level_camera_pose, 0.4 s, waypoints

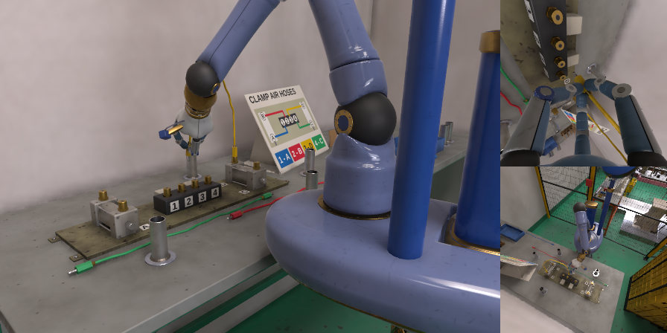R -158 251 1028, -23 73 64, -19 -68 70, 6, tips 0 -9 143, 14 2 144, -10 2 143. Base. Camera 428, 0 29 96, 100 1 0
R461563507477573564481432570006t500500500i500500500m500500500 B500500500

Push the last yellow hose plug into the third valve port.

R463575511478571567479430568000t499500500i480498489m519499488
